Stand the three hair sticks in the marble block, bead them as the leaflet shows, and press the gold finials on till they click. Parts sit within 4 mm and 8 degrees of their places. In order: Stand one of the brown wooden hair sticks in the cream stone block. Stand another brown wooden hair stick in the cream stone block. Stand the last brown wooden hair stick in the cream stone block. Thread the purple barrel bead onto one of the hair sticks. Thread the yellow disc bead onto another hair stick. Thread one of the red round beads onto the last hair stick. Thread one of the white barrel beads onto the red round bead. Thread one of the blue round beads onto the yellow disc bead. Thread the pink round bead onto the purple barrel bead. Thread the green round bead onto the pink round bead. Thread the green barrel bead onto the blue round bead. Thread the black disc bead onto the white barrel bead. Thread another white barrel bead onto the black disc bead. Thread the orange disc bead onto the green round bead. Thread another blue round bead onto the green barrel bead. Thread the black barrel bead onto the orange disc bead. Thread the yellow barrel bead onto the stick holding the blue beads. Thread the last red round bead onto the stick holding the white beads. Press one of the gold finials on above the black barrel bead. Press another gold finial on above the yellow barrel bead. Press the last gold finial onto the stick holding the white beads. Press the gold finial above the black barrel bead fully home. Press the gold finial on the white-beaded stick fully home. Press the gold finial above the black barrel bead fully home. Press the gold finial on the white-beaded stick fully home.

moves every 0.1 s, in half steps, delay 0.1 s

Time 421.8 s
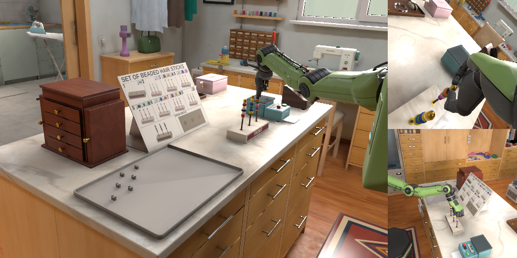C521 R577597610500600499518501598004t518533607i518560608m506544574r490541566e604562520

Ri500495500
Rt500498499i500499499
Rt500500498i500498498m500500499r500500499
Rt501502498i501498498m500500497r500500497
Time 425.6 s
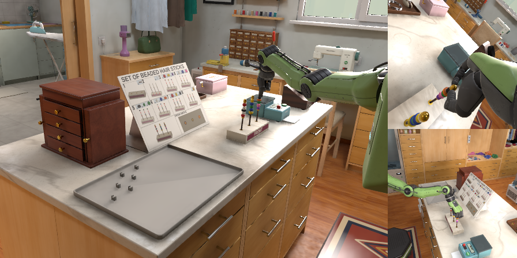C521 R580597611500600500521500598005t518532606i518559608m507545564r490542558e605562520

Rt500501500i500502500m500499505r500499504
Rm500499507r500499505
Rm500499507r500499506
Rm500500505r500500504
Rr500500503
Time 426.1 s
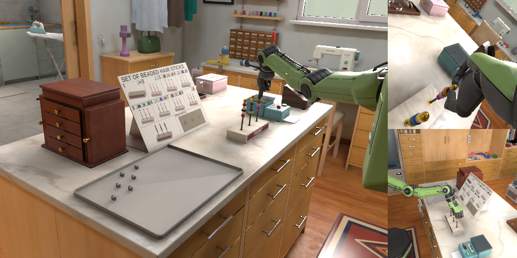C521 R580597611500600500521500598004t518533606i518561608m507543572r490540564e605562520

hold
R500500498
hold
Rm500500501
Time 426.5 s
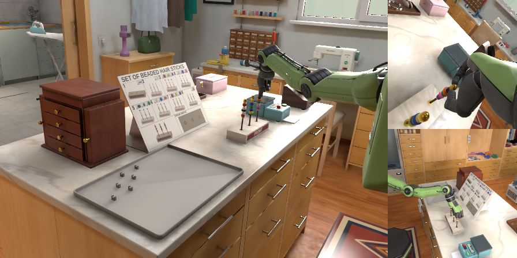C521 R580597611500600500521500598004t518533606i518561608m507544574r490540566e605562520

hold
hold
Rt499497500i499503500
hold
Ri499503500
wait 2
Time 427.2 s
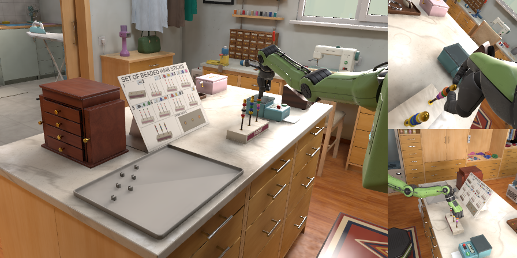C521 R580597611500600500521500598009t517530606i517565608m507544574r490540566e605562520

hold
R500500500
R498498500
hold
R500500500
hold
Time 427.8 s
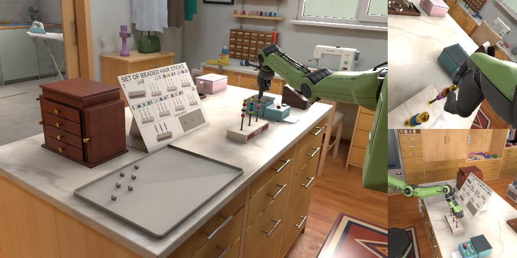C521 R580597611500600500520500598009t517530606i517565608m507544574r490540566e605562520

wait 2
Rt501504500i501495500
hold
Rt500504500i500495500
Ri501495500
Ri501495500
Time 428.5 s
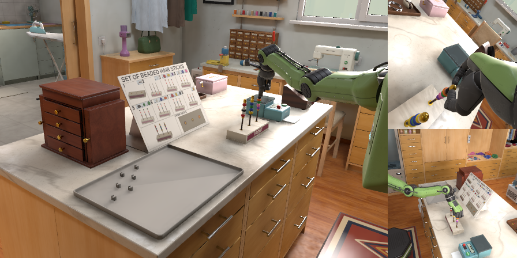C521 R580597611500600500520500598003t518534606i518560608m507544574r490540566e605562520

Rt500498500i500499499
Rt501501498i500498497m500500498r500500498
Rt501502498m500500497r500500497
Rt501504498i501496499m500500497
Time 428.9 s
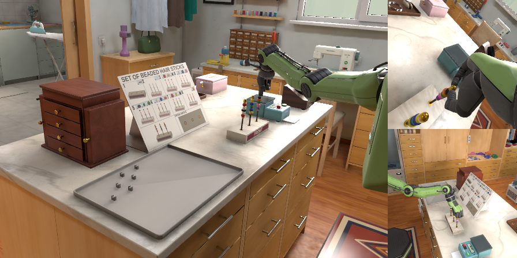C521 R580597611500600500520500598002t518533606i518558607m507544573r490541565e605562520

Rt500503499m500500497r500500497
Rm500500497r500500497
Rt500503499m500500497
Rm500500497r500500497
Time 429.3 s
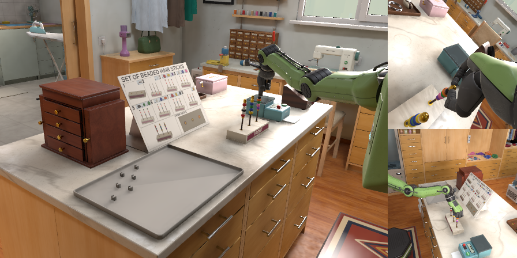C521 R580597611500600500520500598001t518534606i519557608m507544569r490541561e605562520

hold
R496502498500498500500m500500497r500501498
R492502496
R488502496500496500500
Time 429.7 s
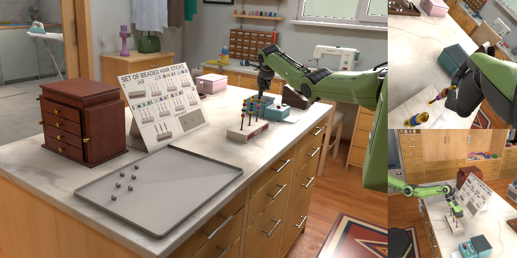C521 R579597611500600500520500598001t518534606i519557608m507544566r490541558e604562520

R488502496m500501499r500501499
R488502496500496500500
R490504496
hold
